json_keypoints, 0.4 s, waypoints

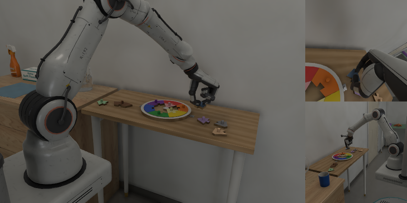R 736 -187 57, 1 -1 -100, 77 -64 1, 0, tips 24 51 154, 26 79 157, 10 63 89, -14 60 80, -31 59 72. Base. Camera -297 -545 469, 80 49 -35, 53 -85 2
{"arm": {"points": [735.4, -185.3, 177.2, 728.6, -180.3, 57.1, 744.0, -193.0, 57.4], "thumb": [24.4, 50.6, 153.7], "index": [25.9, 79.3, 156.8], "middle": [9.5, 63.2, 89.1], "ring": [-13.9, 59.9, 79.7], "little": [-31.1, 59.3, 72.4]}, "base": [0.0, 0.0, 0.000]}

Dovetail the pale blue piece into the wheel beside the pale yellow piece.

{"arm": {"points": [699.2, -82.0, 176.5, 691.9, -75.2, 56.5, 704.9, -90.5, 56.5], "thumb": [25.1, 55.9, 151.2], "index": [26.9, 72.4, 152.8], "middle": [9.5, 63.6, 88.7], "ring": [-14.4, 60.9, 79.3], "little": [-30.5, 59.0, 72.7]}}
